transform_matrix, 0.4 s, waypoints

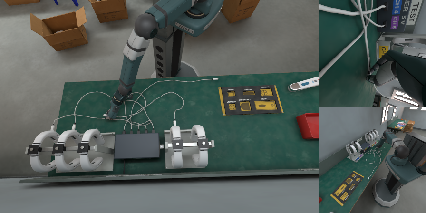R -102 -703 11, -61 -39 -69, 54 -84 0, 0, tips 14 36 124, 16 58 125, 6 44 66. Base. Camera 361 -732 989, -21 25 -94, 82 57 -3
matrix: 0.585 0.537 -0.608 -0.102 0.373 -0.843 -0.386 -0.703 -0.720 -0.001 -0.694 0.011; gripper: 0.000; thumb: 0.014 0.036 0.124; index: 0.016 0.058 0.125; middle: 0.006 0.044 0.066
base: 0.000 0.000 0.000

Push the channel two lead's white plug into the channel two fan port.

matrix: 0.585 0.539 -0.606 -0.100 0.375 -0.843 -0.387 -0.699 -0.719 -0.001 -0.695 0.051; thumb: 0.014 0.042 0.122; index: 0.017 0.050 0.122; middle: 0.007 0.045 0.062
